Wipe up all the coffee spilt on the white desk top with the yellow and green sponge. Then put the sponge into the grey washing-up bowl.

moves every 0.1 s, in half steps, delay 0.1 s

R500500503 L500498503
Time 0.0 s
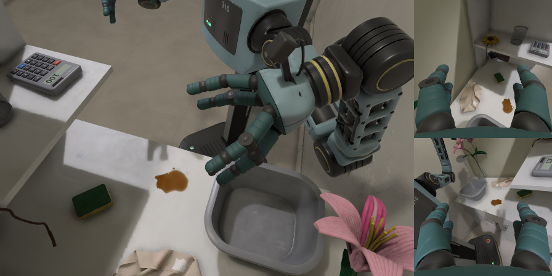C554 R452595430542538418411534471112t519434631i519566631m481566631r481434631e450631522 L505569302412543480480503598112t519566631i519434631m481434631r481566631e581615326

R500494503 L500494503
R500480503e500482500 L500480503e500482500
R502462501e500462500 L503460502e500462500
R503444502e498446499 L503442502e500444500
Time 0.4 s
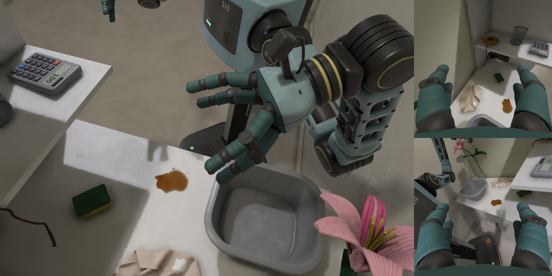C554 R452592430542539418411534471112t519434631i519566631m481566631r481434631e450628521 L505566302412543480480503598112t519566631i519434631m481434631r481566631e581612326

R503434502e494438498 L503432502e501434498
R502434504e494438498 L500434503e501434498
R500438503e497442498 L500438503e501440498
R500448503e503448500 L500448503e499450502
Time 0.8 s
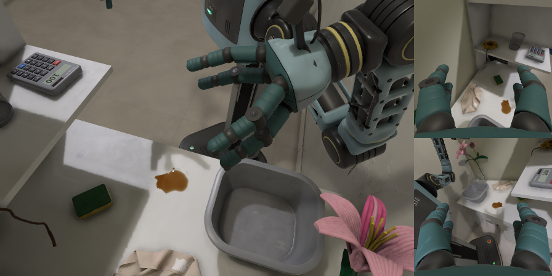C554 R452582430542539418411534471112t519434631i519566631m481566631r481434631e449618521 L505555302412543480480503598112t519566631i519434631m481434631r481566631e581602326

R502464501e508460503 L500464503e498466503
hold
L503492502
hold
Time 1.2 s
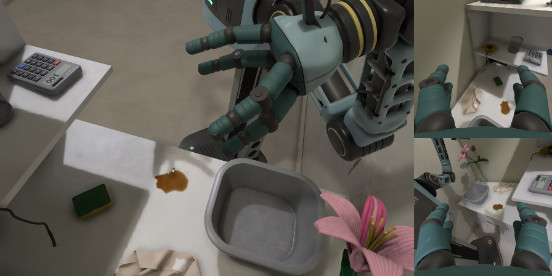C554 R452577430542539418411534471112t519434631i519566631m481566631r481434631e450613522 L505551302412543480480503598112t519566631i519434631m481434631r481566631e581597326

hold
L500498503
hold
L499502504
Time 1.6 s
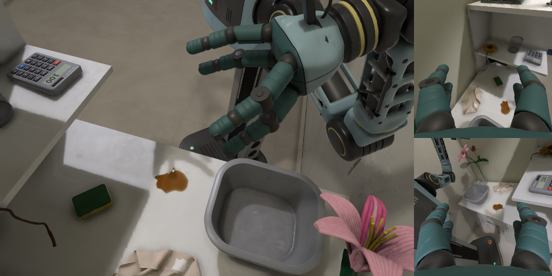C554 R452577430542539418411534471112t519434631i519566631m481566631r481434631e450613522 L505551302412543480480503598112t519566631i519434631m481434631r481566631e581597326

L491516506
L480538511501498498500
L464566516501498496500
L450590523502498494500
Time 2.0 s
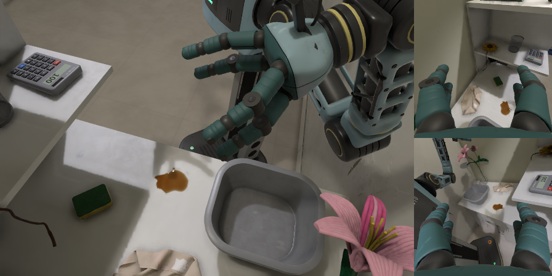C554 R452577430542539418411534471112t519434631i519566631m481566631r481434631e450613522 L502556303413544480479503598112t519566631i519434631m481434631r481566631e580601327

L440606526503496492500
L436614529505496493500
L436618529505496493500
L436618529503496492500
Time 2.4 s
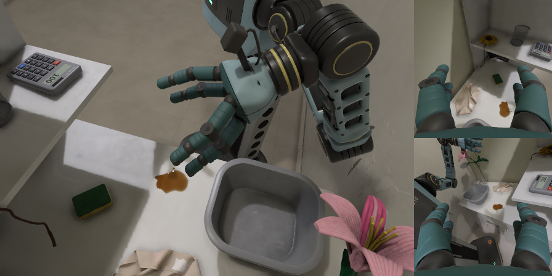C554 R452577430542539418411534471112t519434631i519566631m481566631r481434631e450613522 L492574307415548478477502597112t519566631i519434631m481434631r481566631e581611333

L436618529503496492500
L436618529503496492500
L435620530
L436620529502498494500
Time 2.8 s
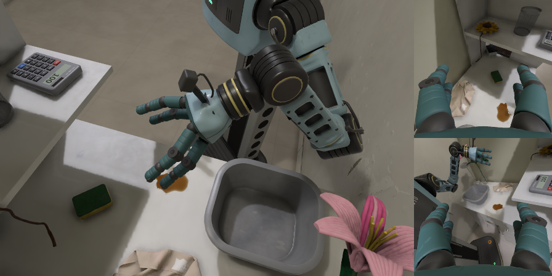C554 R452577430542539418411534471112t519434631i519566631m481566631r481434631e450613522 L481594311417552477474502597112t519566631i519434631m481434631r481566631e582616337

L436620529503498492500
L436618529503496492500
L434618527503496492500
L434618527503496492500
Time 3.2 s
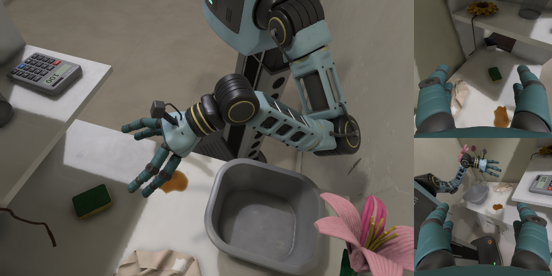C554 R452577430542539418411534471112t519434631i519566631m481566631r481434631e450613522 L470614315420555477473501596112t519566631i519434631m481434631r481566631e581619339

L434620527503496492500e459530510
L436620526503496492500e449540518
L431618525505494489500e433548522
L428616523508490486500
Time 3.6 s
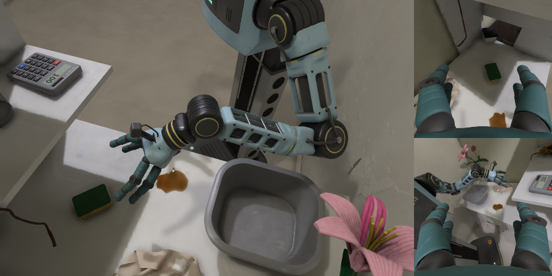C554 R452577430542539418411534471112t519434631i519566631m481566631r481434631e450613522 L461631319423559476471501596112t519566631i519434631m481434631r481566631e576622340

L422612521510486478500
L417608520513484470500
L417596518515480464500
L418586516516480463500
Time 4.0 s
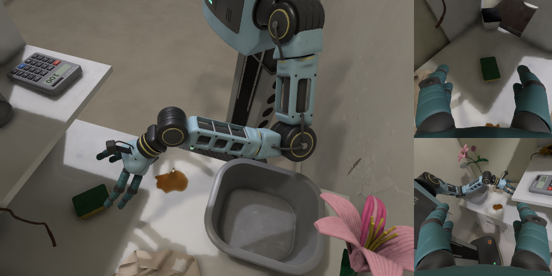C554 R452577430542539418411534471112t519434631i519566631m481566631r481434631e450613522 L446652323435571474462498593112t519566631i519434631m481434631r481566631e556631345

L423576512516478463500e366486504
L430568510515480464500e375466493
L445552505512482469500e398458485
L462536502509488477500e422460487
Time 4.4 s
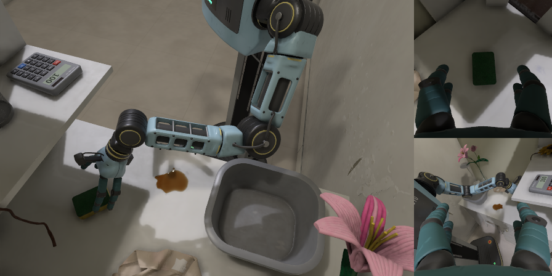C554 R452577430542539418411534471112t519434631i519566631m481566631r481434631e450613522 L434664325453585475452499588112t519566631i519434631m481434631r481566631e536628345

L480520501505492486500e452472491
hold
hold
hold
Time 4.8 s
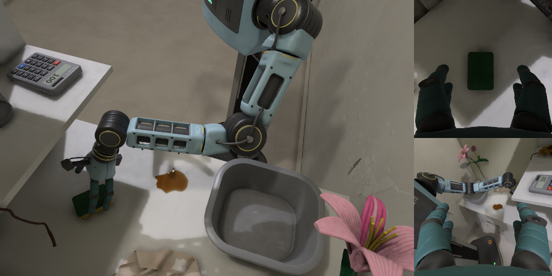C554 R452577430542539418411534471112t519434631i519566631m481566631r481434631e450613522 L431667325459588475449500586112t519566631i519434631m481434631r481566631e530624344

hold
hold
hold
hold
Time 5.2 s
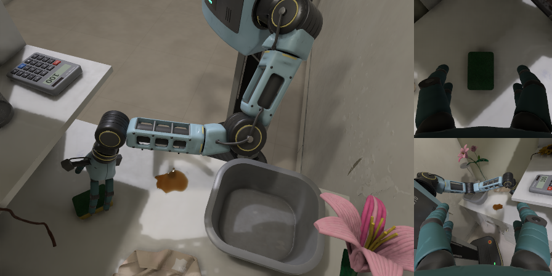C554 R452577430542538418411534471112t519434631i519566631m481566631r481434631e450613522 L431667325459588475449500586112t519566631i519434631m481434631r481566631e530624344

L503498500
hold
L503498500
L503498500
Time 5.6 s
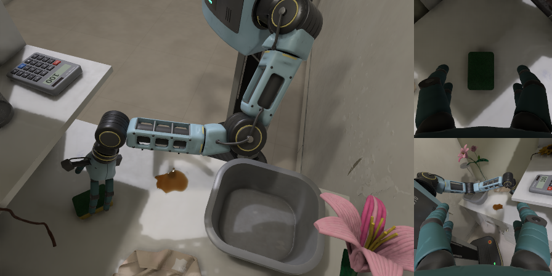C554 R452577430542538418411534471112t519434631i519566631m481566631r481434631e450613522 L432667325459588475449500586112t519566631i519434631m481434631r481566631e530624344

hold
hold
L498514496t500488500i500512500m500512500r500488500e493494495
L491532491e489488492
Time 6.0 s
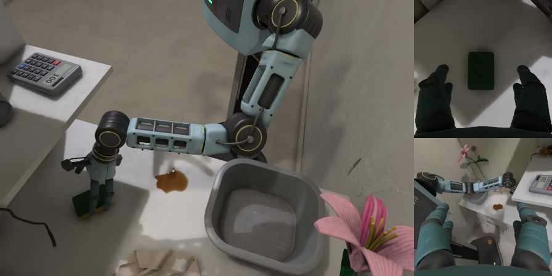C554 R452577430542538418411534471112t519434631i519566631m481566631r481434631e450613522 L431667325459588475449500586111t519563631i519436631m481436631r481564631e530624343

L488548486t500489500i500511500m500511500r500489500e482484490
L484552484t500498500i500505501m500505501r500495501e480484493
L487550484t500486501i500522501m500522501r500478501e478488500
L489544488t500495501i500508501m500508501r500492501
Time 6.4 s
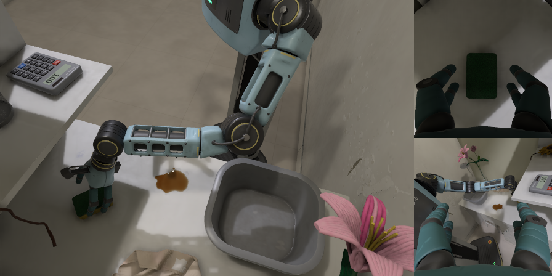C554 R452577430542539418411534471112t519434631i519566631m481566631r481434631e450613522 L429676322459588475449501586085t519551632i519450632m481450632r481550632e528622342

L494528491t500483500i500525499m500525499r500475499
Lt500506499i500491498m500491498r500509498
hold
Li500483498m500483498r500516498
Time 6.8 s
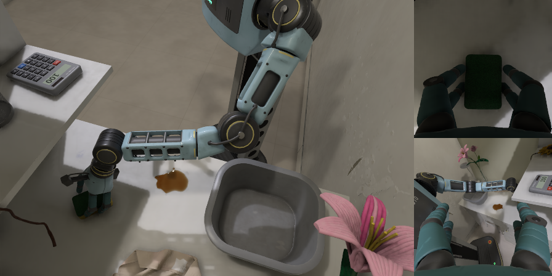C554 R452577430542539418411534471112t519434631i519566631m481566631r481434631e450613522 L428679321459588475449500586076t519548632i519455632m481455632r481545632e526621343

Li500492499m500492499r500508499
Lm500497500r500503500
hold
Lt500489500i500512500m500512500r500488500
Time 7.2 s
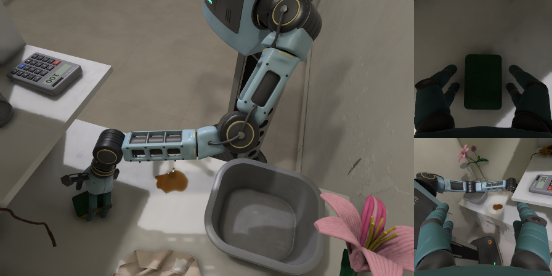C554 R452577430542539418411534471112t519434631i519566631m481566631r481434631e450613522 L428679321459588475449500586088t519552631i519448631m481447631r481553631e526622343

hold
Lt500489500i500512500m500511500r500489500
Lt500489500i500512500m500511500r500489500
Lt500489500i500511500m500512500r500488500
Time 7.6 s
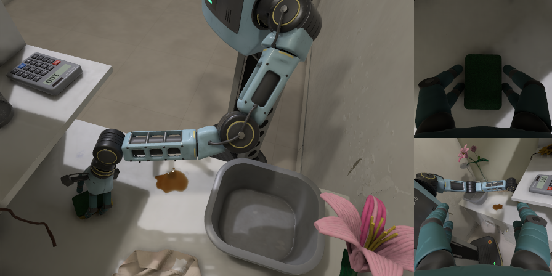C554 R452577430542538418411534471112t519434631i519566631m481566631r481434631e450613522 L428679321459588475449500586061t519539632i519461631m481460631r481540631e526622343

Lt500498500i500504500m500504500r500496500
Lt500494499i500510499m500511499r500489499
Lt500491498i500516497m500517497r500483497
hold
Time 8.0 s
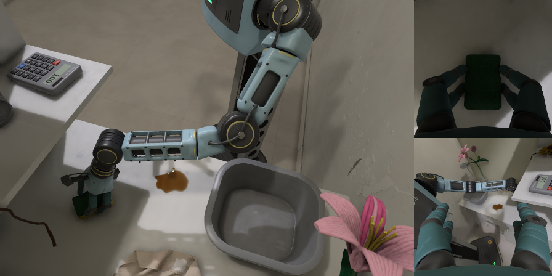C554 R452577430542539418411534471112t519434631i519566631m481566631r481434631e450613522 L428679321459588475449500586045t519531631i519470631m481467631r481533631e526622343

Lt500491498i500514497m500516497r500484497
Lt500493499i500509498m500512498
Lt500495500i500505500m500509499r500491499
Lt500497500i500502500m500506499r500493499
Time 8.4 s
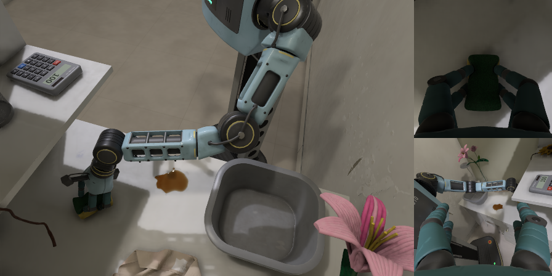C554 R452577430542539418411534471112t519434631i519566631m481566631r481434631e450613522 L428679321459588475449500586032t519525630i519477630m481472630r481528630e526622343

L502500501t500499501i500501501m500505500r500495500
Li500501500m500504499r500495499
Lt500499500i500501500m500504500r500496500
Lt500499500i500501500m500504500
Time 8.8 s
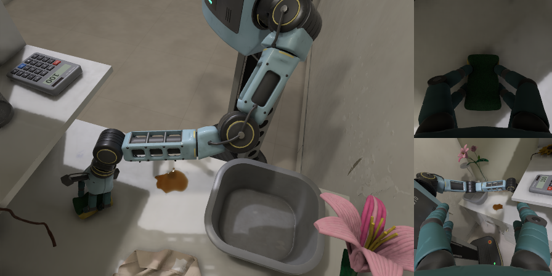C554 R452577430542538418411534471112t519434631i519566631m481566631r481434631e450613522 L428679321459588475449500586036t519526631i519474631m481470631r481529631e526622343

L502500501r500496500
Lt500499500m500505499
Li500502500m500505499
Lr500495499
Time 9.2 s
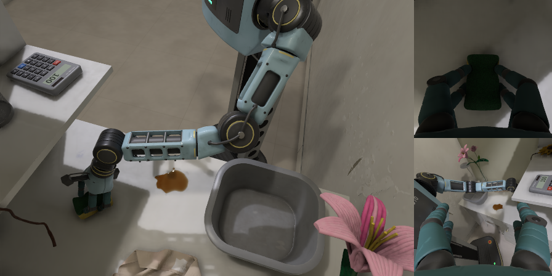C554 R452577430542538418411534471112t519434631i519566631m481566631r481434631e450613522 L428679321459588475449500586038t519527631i519473631m481469632r481531632e526622343

L500500500
Lm500505499r500496499
L502496501i500502499
L510480502500506500500
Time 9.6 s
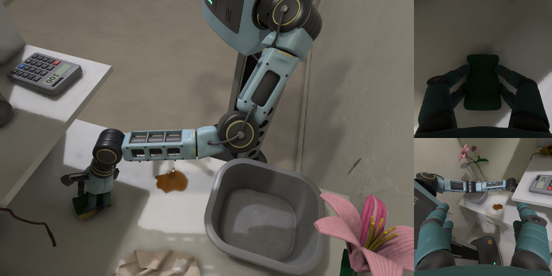C554 R452577430542538418411534471112t519434631i519566631m481566631r481434631e450613522 L428679321459588475449500586039t519527631i519472631m481468631r481532632e526621343

L522464503500514500500
L535456505500524500500t500499500
L549462507500530500500i500503500
L562476509500538500500
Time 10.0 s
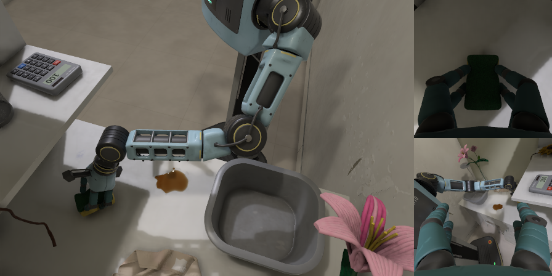C554 R452577430542538418411534471112t519434631i519566631m481566631r481434631e450613522 L432674322457588479458501591040t519528631i519471631m481468631r481532632e532621339

L571490510501542498500
L578498511503546500500
L580500512502548501500
L581502513502550501500
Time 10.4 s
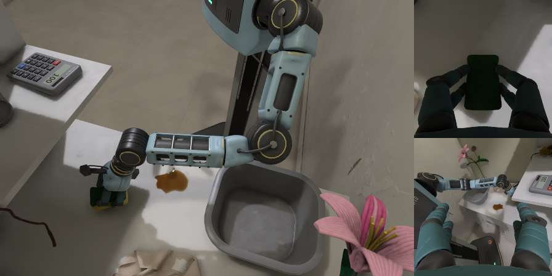C554 R452577430542538418411534471112t519434631i519566631m481566631r481434631e450613522 L444673324453588491481501598040t519528632i519471631m481468631r481532632e546618333

L581502513500550500500
L581504513501550498500
L581504513501548498500
L578504513501548498500e562468485
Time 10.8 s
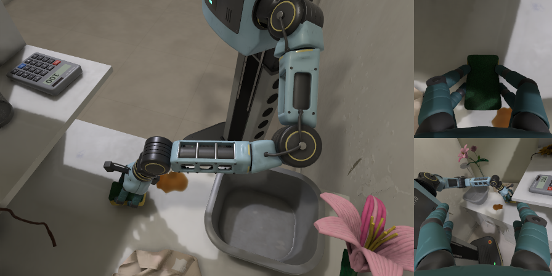C554 R452577430542538418411534471112t519434631i519566631m481566631r481434631e450613522 L456673327452588504509501600040t519528632i519471631m481468631r481532632e558613328

L574502513500544500500
L559500510502536501500
L546500508502528501500
L527500504
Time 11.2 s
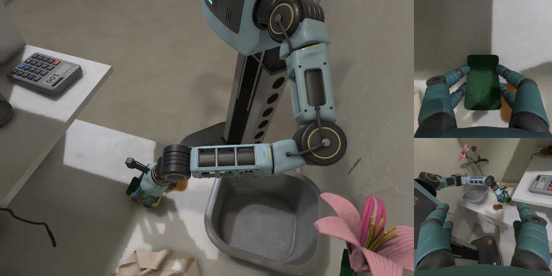C554 R452577430542539418411534471112t519434631i519566631m481566631r481434631e450613522 L467674328454588514530501595040t519528632i519471631m481468631r481532632e567608326

hold
hold
hold
L502498501
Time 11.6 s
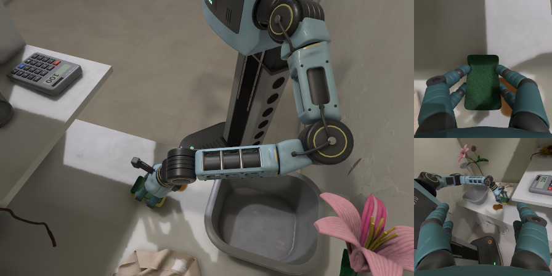C554 R452577430542539418411534471112t519434631i519566631m481566631r481434631e450613522 L468674329455588516533500594040t519528632i519471631m481468631r481532632e568607326

hold
hold
L502512504
L504526508
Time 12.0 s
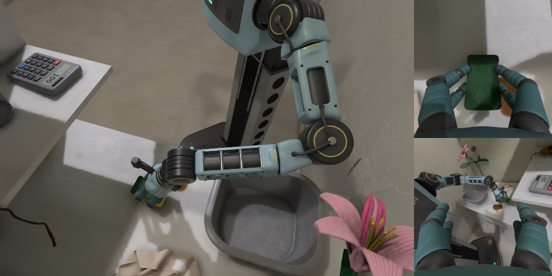C554 R452577430542539418411534471112t519434631i519566631m481566631r481434631e450613522 L468674329455588516533500594040t519528632i519471631m481468631r481532632e568607326

L507536515
L510536521
L516524536
L521512551
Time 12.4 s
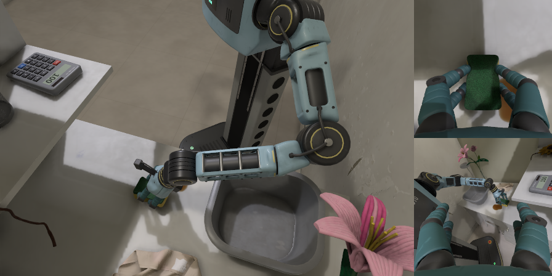C554 R452577430542539418411534471112t519434631i519566631m481566631r481434631e450613522 L469680331454588516533500594040t519528632i519471631m481468631r481532631e568609327

L525504566
L527504573
L528502576
L528502576
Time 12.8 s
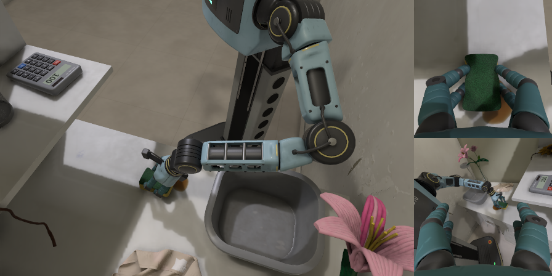C554 R452577430542539418411534471112t519434631i519566631m481566631r481434631e450613522 L473680342454588515533501594041t519528632i519470632m481467631r481532631e571608328

L531502575
L534502570
L545502554
L558502533
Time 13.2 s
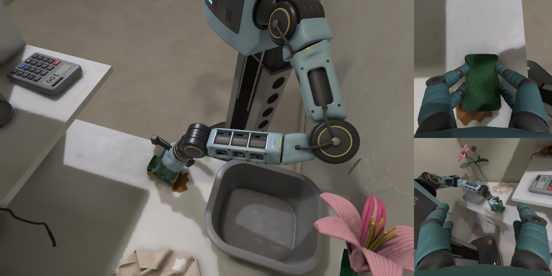C554 R452577430542539418411534471112t519434631i519566631m481566631r481434631e450613522 L478680353454588515533501594041t519528632i519470632m481467631r481532631e574608328

L568502508
L571502489
L561502469
L543502452
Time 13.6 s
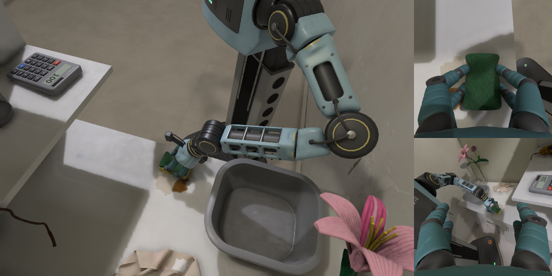C554 R452577430542538418411534471112t519434631i519566631m481566631r481434631e450613522 L488680353454587516533501594041t519528632i519471632m481467631r481532631e580598326

L518502439
L498502430
L484502425
L478500423498500499500
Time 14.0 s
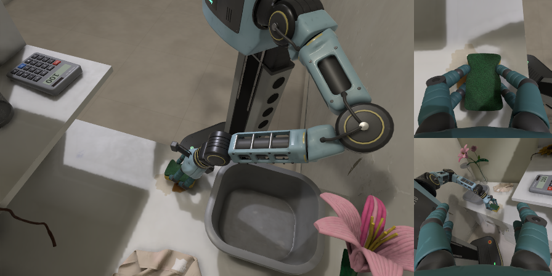C554 R452577430542538418411534471112t519434631i519566631m481566631r481434631e450613522 L490680343454587516533500594041t519529632i519471632m481469631r481533631e580594325

L475500424
L474500426
L477502432
L481502443
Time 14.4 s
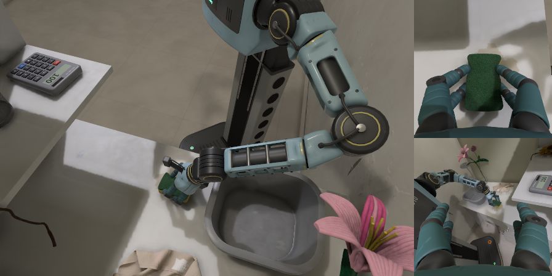C554 R452577430542539418411534471112t519434631i519566631m481566631r481434631e450613522 L486680331455588516534500594041t519529632i519471632m481469631r481533631e578596325

L489502463
L495500479
hold
hold
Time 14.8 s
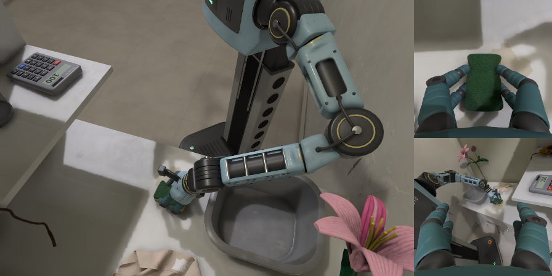C554 R452577430542539418411534471112t519434631i519566631m481566631r481434631e450613522 L484680327455588516534500594041t519529632i519471632m481469631r481533631e577598325

hold
L500480497
L501454496500498500500
L503416492500490500500
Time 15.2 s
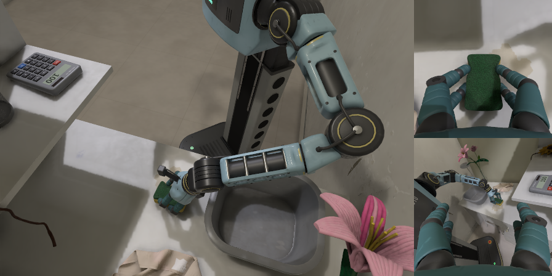C554 R452577430542539418411534471112t519434631i519566631m481566631r481434631e450613522 L484678326455588516533500594041t519528632i519471632m481469631r481533631e577596324

L507388493500482500500
L513370492500472500500
L520364489500468500500
L540372484500462500500
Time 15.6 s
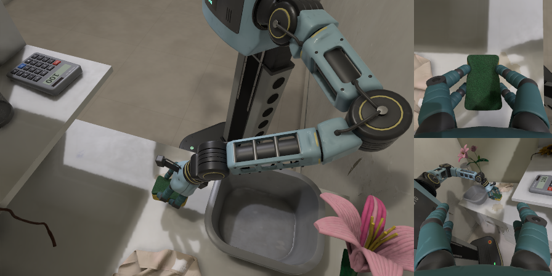C554 R452577430542539418411534471112t519434631i519566631m481566631r481434631e450613522 L485659324453588509521501598041t519528632i519471632m481469631r481533631e581579323

L565388480500458500500
L596418477500456500500
L620448474501456498500
L634472472502456501500
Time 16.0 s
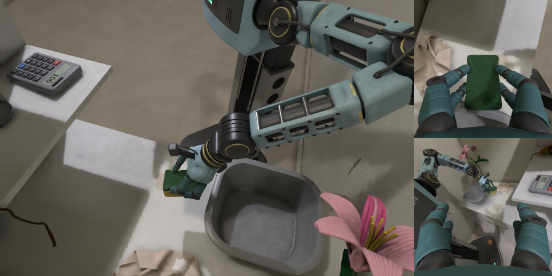C554 R452577430542538418411534471112t519434631i519566631m481566631r481434631e450613522 L498644320452588498497501600041t519528632i519471632m481469631r481533631e586550330

L638488470502456501500
L641498469500456500500
L638506470501458498500
L633526471501462498500
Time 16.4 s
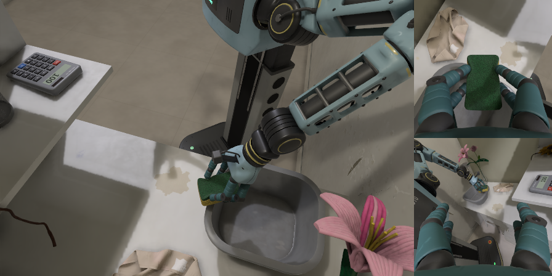C554 R452577430542539418411534471112t519434631i519566631m481566631r481434631e450613522 L521642315454588487473500596041t519528632i519471632m481469631r481533631e592537344

L623548474501466498500
L605574476498474499500
L587594478500480497500
L570610480500486497500
